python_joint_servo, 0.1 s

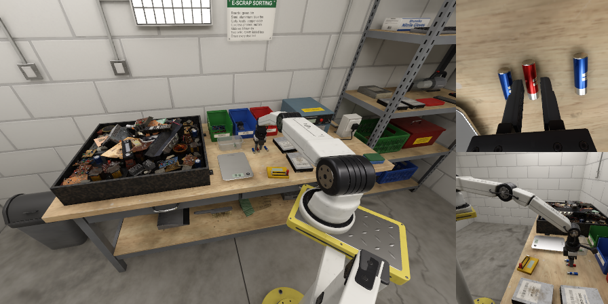R joints 49 90 32 0 53 -3, 528 -482 783, 6 -6 -100, -72 -69 0, 19. Camera 159 408 1461, 45 -66 -60, -83 -56 0
arm.servo_j([0.858, 1.574, 0.559, 0.008, 0.925, -0.060])
arm.gripper.move(0.019)

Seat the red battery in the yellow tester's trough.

arm.servo_j([0.858, 1.600, 0.530, 0.009, 0.928, -0.060])
arm.gripper.move(0.018)
